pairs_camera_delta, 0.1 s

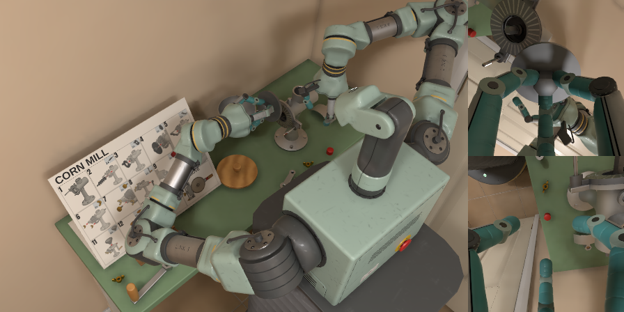R 252 -127 1355, -1 62 79, -1 -79 62, 68, tips 0 -42 146, 37 21 146, -36 21 147. L 84 -132 1343, 73 -36 58, -52 -84 13, 17, tips 0 16 146, 15 -9 146, -14 -9 146. Base. Camera 1227, 0 -62 -79

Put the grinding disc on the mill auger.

R: position x=+0 y=+0 z=+0 grip=-1 thumb thumb_x=+0 thumb_y=+0 thumb_z=+0 index index_x=+0 index_y=+0 index_z=+0 middle middle_x=+0 middle_y=+0 middle_z=-1 | L: position x=+7 y=+28 z=+54 rotation rx=+8.4 ry=+3.9 rz=-3.1 grip=+1 thumb thumb_x=+0 thumb_y=-27 thumb_z=-17 index index_x=-33 index_y=+20 index_z=-27 middle middle_x=+31 middle_y=+19 middle_z=-27 | base forward=+0 left=+0 turn_left=+0.0
